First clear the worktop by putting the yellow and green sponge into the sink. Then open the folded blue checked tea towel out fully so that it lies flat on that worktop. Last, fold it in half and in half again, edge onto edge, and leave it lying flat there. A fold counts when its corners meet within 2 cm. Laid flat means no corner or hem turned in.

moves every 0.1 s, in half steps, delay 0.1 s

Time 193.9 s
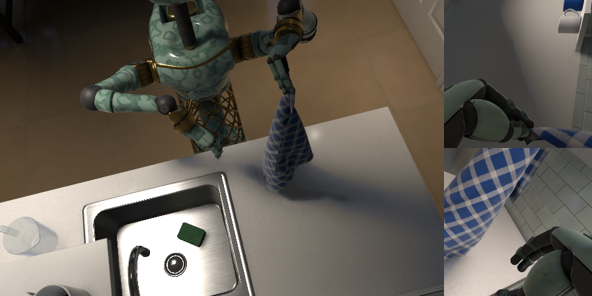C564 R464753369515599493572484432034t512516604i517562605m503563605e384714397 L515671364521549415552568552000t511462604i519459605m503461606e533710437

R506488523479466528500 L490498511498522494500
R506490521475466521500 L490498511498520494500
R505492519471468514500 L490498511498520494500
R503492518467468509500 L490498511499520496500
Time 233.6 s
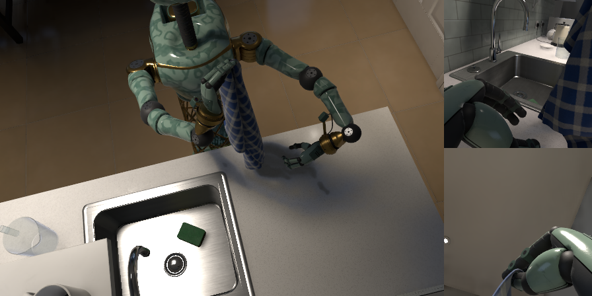C564 R484669381567463565473407474000t510536604i518537604m502541607e423727389 L521776371434564540553500585029t512481604i518439605m503439605e540747422

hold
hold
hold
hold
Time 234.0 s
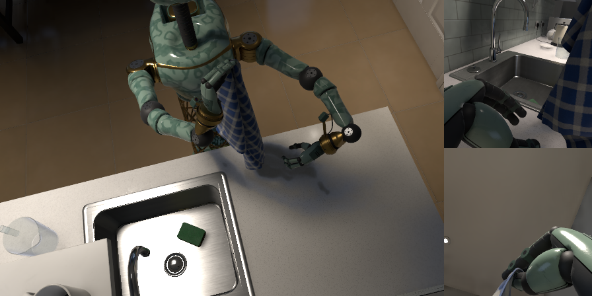C564 R484669381567463564473407474000t510536604i518537604m502541607e423727389 L521776371434564540553500585029t512481604i518439605m503439605e540747422

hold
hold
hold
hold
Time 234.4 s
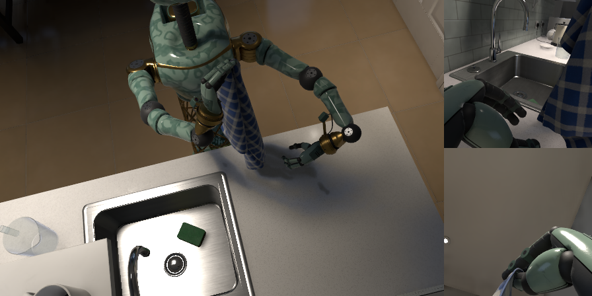C564 R484669381567463565473407474000t509536604i518537604m502542607e423727389 L521776371434564540553500585029t512481604i518439605m503439605e540747422

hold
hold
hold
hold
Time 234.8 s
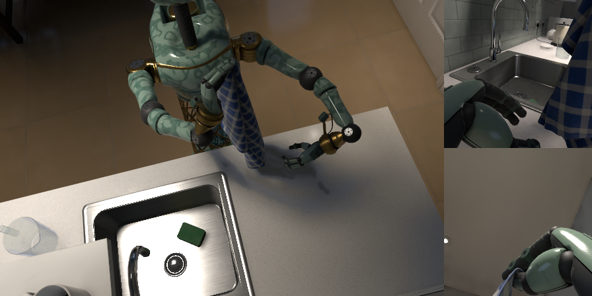C564 R484669381567463565473407474000t509536604i518537604m502542607e423727389 L521776371434564540553500585029t512481604i518439605m503439605e540747422

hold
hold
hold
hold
